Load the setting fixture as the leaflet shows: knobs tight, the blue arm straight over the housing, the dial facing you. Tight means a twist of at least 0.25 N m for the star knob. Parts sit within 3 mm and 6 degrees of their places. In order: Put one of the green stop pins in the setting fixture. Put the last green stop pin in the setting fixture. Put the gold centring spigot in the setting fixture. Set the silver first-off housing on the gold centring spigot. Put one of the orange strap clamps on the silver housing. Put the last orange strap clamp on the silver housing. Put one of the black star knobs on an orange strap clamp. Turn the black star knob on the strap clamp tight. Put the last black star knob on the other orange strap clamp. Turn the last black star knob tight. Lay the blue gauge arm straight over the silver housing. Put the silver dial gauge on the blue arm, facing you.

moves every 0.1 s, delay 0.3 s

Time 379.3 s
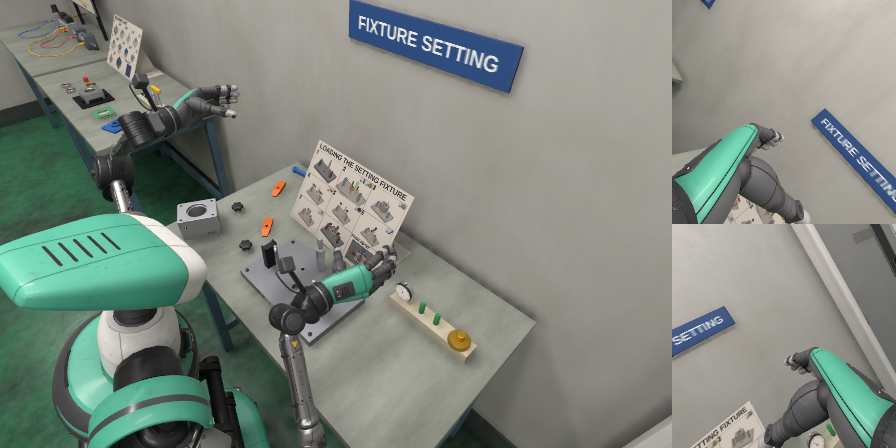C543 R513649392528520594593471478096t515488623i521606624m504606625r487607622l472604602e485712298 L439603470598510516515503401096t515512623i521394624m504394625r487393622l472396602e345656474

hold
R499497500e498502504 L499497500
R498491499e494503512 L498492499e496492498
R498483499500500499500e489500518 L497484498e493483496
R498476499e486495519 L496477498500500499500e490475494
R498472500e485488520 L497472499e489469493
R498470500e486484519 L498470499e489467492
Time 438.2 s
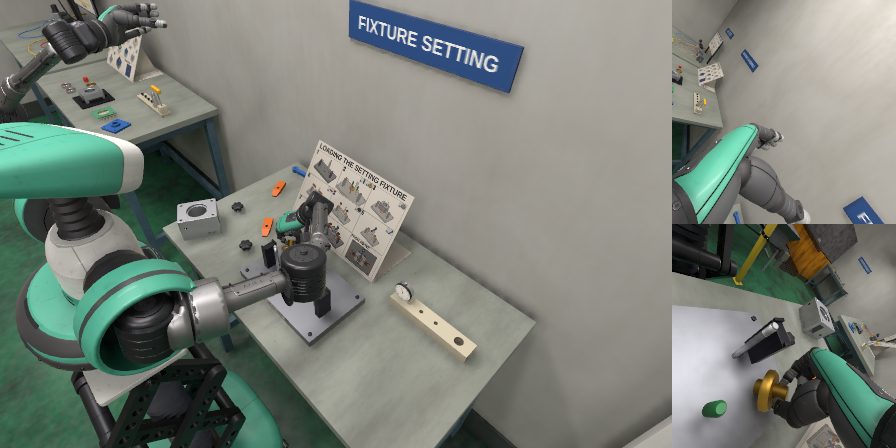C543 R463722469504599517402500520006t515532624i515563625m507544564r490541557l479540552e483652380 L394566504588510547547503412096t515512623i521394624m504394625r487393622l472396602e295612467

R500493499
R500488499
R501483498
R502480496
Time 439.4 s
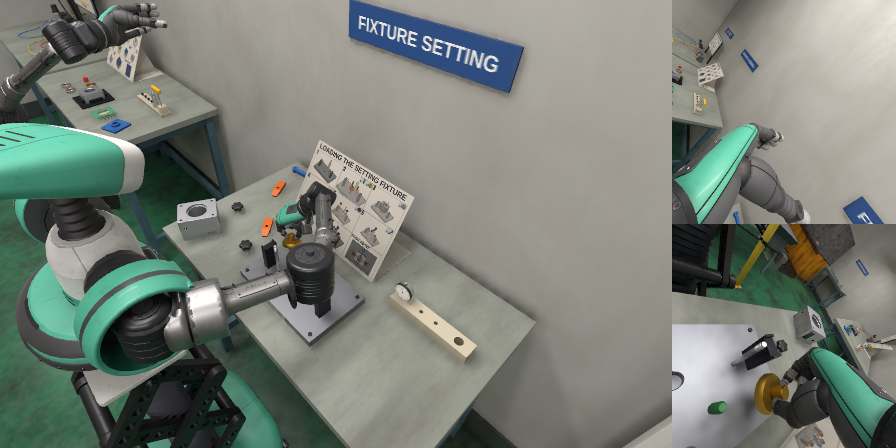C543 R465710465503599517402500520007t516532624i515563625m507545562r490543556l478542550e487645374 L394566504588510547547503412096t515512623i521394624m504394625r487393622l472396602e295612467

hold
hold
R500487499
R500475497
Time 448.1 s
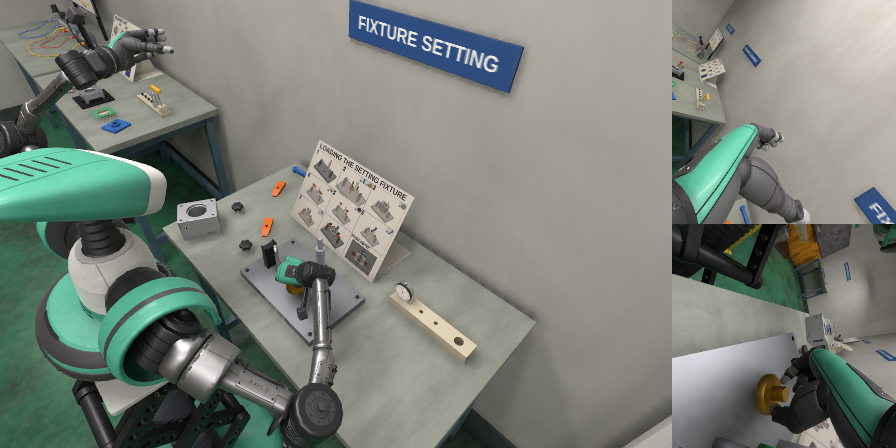C543 R469724431513586549404498529017t515524624i515570625m507543574r490540566l479539559e488683321 L394581504589512545545503411096t515509624i521398625m504397625r488397622l472398604e297629470

R504453488499501501500 L497533502496522509500t500488500i500511500m500512500r500512500l501508503
R513450492498503501500 L498530502497522510500t500488500i500511500m500512500r500512500l500512502
R521451491496507502500 L498529502498522510500t500499500i500502500m500503500r500506500l500511501
R529456487494510502500 L498527501498522509500t500492499i500504499m500502499r500505500l500509500
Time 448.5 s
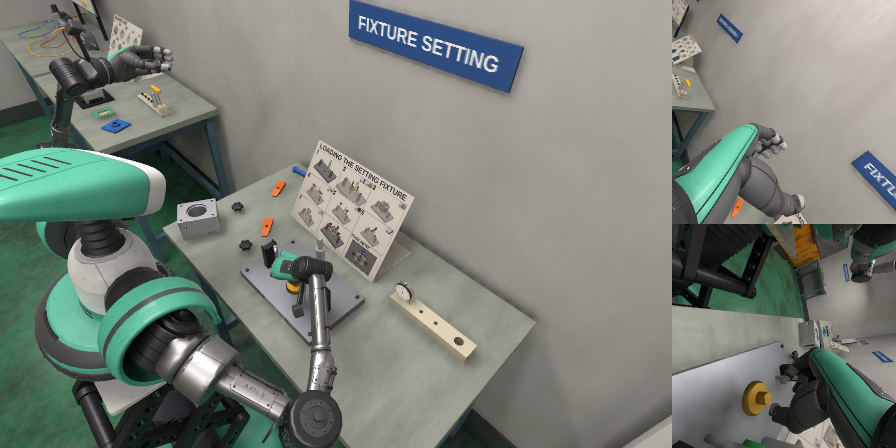C543 R468710425513586549404498529017t515524624i515570625m507543574r490540566l479539559e488677315 L392593503595521521522501402064t515493624i521414626m504414625r488413622l472407608e305651483

R535462484493512503500 L498526501499521509500t499500500i500503500m500502500r500502500l500500499
R539467482493513503500 L499525501500521510500t500496500i500505500m500505500r500503500l500503500
R542472481492514504500e501484495 L500525501500521510500t500500501i500500501m500501500l500503500
R545476481492514504500e501486497 L500524501501521510500t501486498i500506499m500502499
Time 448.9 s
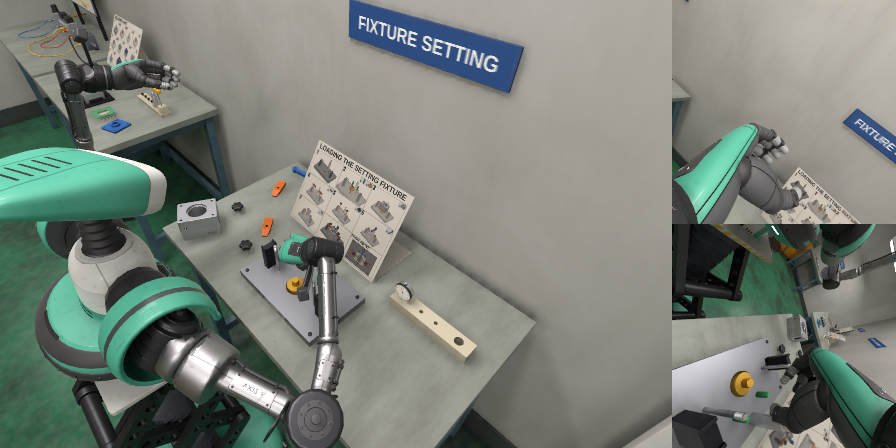C543 R477692420516589542408498539017t515524624i515570625m507543574r490540566l479539559e490670314 L391605502594533491491499400048t515484624i521422625m504421625r488423622l473420609e317669488

R546479480492515505500 L500524501501522510500t500498500i500501500m500502500
R546480479492515505500 L500523501502522509500t500494499i500504499e497502497
R546481479491516505500 L500523500503521509500t500505501i500498501e489499496
R547481479492516506500 L500522500504521509500i500499500e490496497
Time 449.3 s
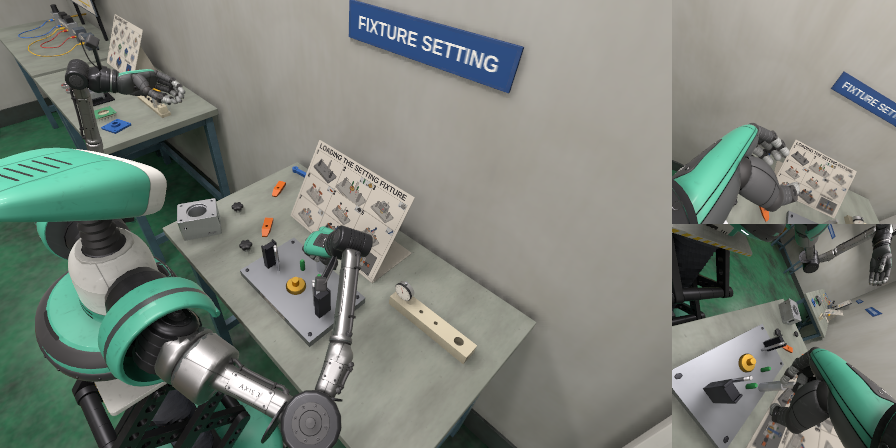C543 R494681412518594529417498556017t515524624i515570625m507543574r490540566l479539559e490664312 L390616502582545466463497407036t515477624i521427625m504424625r488425622l473423609e322676489

R547482480492516506500 L500522500504521509500e489492498
R548482479493515506500 L501521501504521508500t500501500e489490498
R547483479493514506500 L501522500505521508500e491489499
R547482479494514506500 L501521500506522507500e489486498
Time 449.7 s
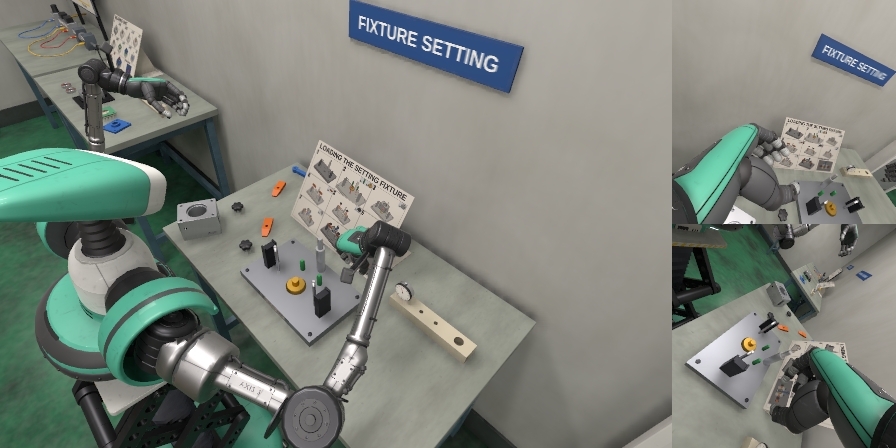C543 R512673403514598516432498573017t515524624i515570625m507543574r490540566l479539559e491661313 L390625501562556445437494423039t515480625i521426625m504426625r488425622l473423609e320676487

R547483479495513506500 L501521499507522507500e490483499
R546486480496512505500 L501522499507521507500e492484500
R544491481496510504500 L501521498507521506500e492481500
R536500484497507503500 L501521498507521505500e490477499
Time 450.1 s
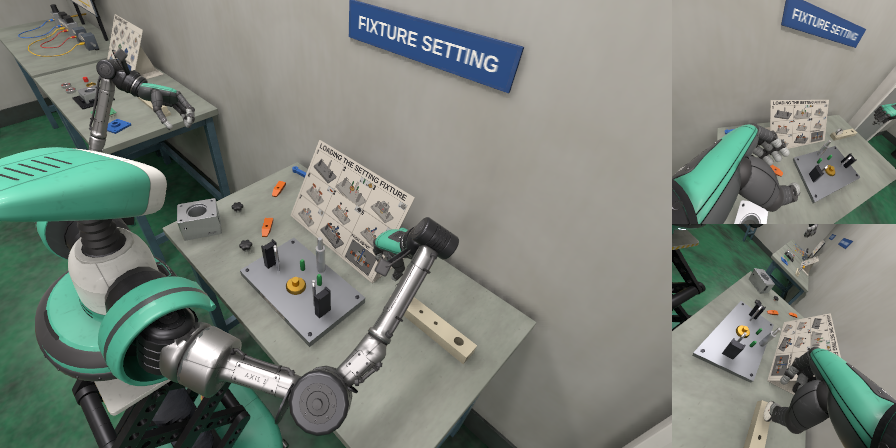C543 R531666394507600505448499585017t515524624i515570625m507543574r490540566l479539559e494658319 L389634500537566435417492444039t515481625i521426625m504426625r488425622l473423609e316672487

R525510489498504501500 L501521498508521505500e488472497
R514513494498502500500 L500522498509521505500e495477500
R506508497 L500521498509521504500e507493505
L500521497509521503500
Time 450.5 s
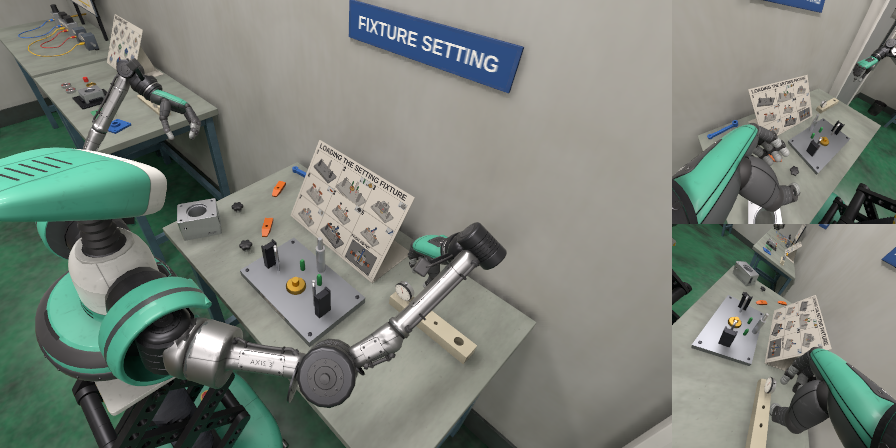C543 R547664386500600501459499591017t515524624i515570625m507543574r490540566l479539559e496654328 L389644500512574434405489470039t515481625i521426625m504426625r488425622l473423609e312664487

L501522497509521502500e517508509
L501523497509522502500e510503505
L500522496509522501500e505497503
L500521496509522501500e503496502
